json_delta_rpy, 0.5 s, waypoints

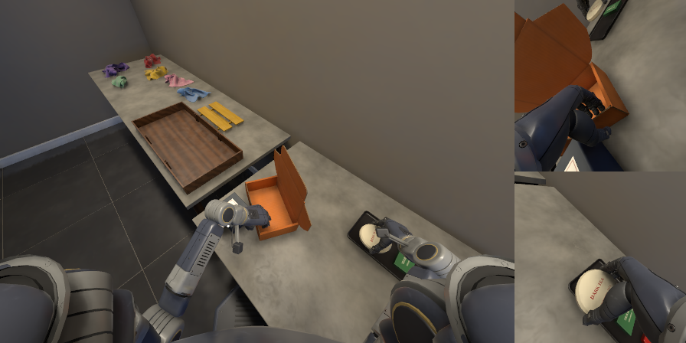R 301 -415 908, 6 12 -99, 87 -48 0, 94, tips 16 -5 125, 21 103 125, 4 105 125, -13 100 121, -28 100 104. L 360 -1 855, 10 2 -99, -27 96 0, 32, tips 15 -23 125, 21 -70 126, 4 -70 125, -12 -71 121, -28 -72 109. Base. Head 0 52. Camera 107 -1 1526, 62 0 -78, 0 -100 0

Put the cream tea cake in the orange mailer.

{"right": {"position": {"x": 0.4, "y": 0.1, "z": 0.0}, "rotation": {"roll": -0.2, "pitch": 0.2, "yaw": 0.3}, "grip": 0.83, "thumb": {"thumb_x": 0.0, "thumb_y": 21.4, "thumb_z": 2.1}, "index": {"index_x": -0.9, "index_y": -12.8, "index_z": 2.8}, "middle": {"middle_x": 0.2, "middle_y": -4.2, "middle_z": 0.7}, "ring": {"ring_x": 0.9, "ring_y": -2.6, "ring_z": 0.3}, "little": {"little_x": 0.0, "little_y": -0.5, "little_z": 0.5}}, "left": {"position": {"x": 0.0, "y": -0.1, "z": 0.0}, "rotation": {"roll": -0.6, "pitch": -0.3, "yaw": 0.1}, "grip": 0.13, "thumb": {"thumb_x": 0.1, "thumb_y": -10.2, "thumb_z": 0.0}, "index": {"index_x": 0.0, "index_y": 11.1, "index_z": 0.1}, "middle": {"middle_x": 0.0, "middle_y": 9.4, "middle_z": 0.0}, "ring": {"ring_x": 0.0, "ring_y": 9.5, "ring_z": 0.0}, "little": {"little_x": -0.1, "little_y": 9.5, "little_z": 0.0}}, "base": {"forward": 0.0, "left": -0.1, "turn_left": 0.0}}
